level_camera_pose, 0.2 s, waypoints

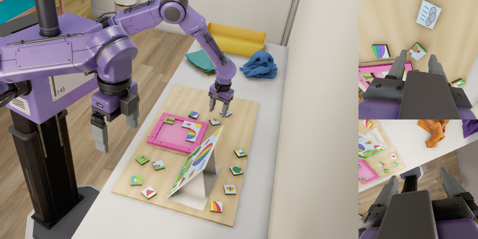R -104 527 606, 0 100 0, -53 0 -85, 94. L 233 912 1231, -1 100 0, 82 1 -57, 51. Base. Camera 1781, 4 62 78, 100 -7 0
R474632401500600500447500415094 L558728558499600500582501443051 B500500500

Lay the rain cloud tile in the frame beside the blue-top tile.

L569733570500600500574500432051
